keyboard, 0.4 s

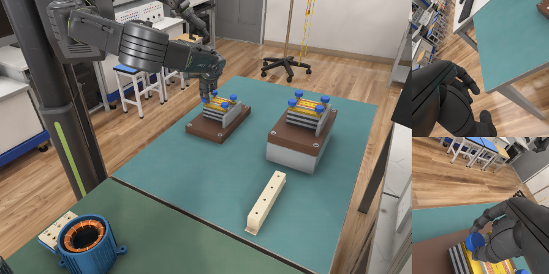R -19 507 944, -1 100 0, -10 0 99, 5, tips 4 27 105, 22 52 105, 5 38 59, -8 34 53, -17 33 48. L -46 436 1365, 0 100 0, -96 0 28, 16, tips 14 -20 90, 14 -59 92, 5 -36 62, -8 -34 55, -18 -33 50. Base. Camera 617, -2 58 81, 100 3 0

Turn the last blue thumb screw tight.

R> x5 thumb 1 2 -3 index -2 -1 -1 L> x1
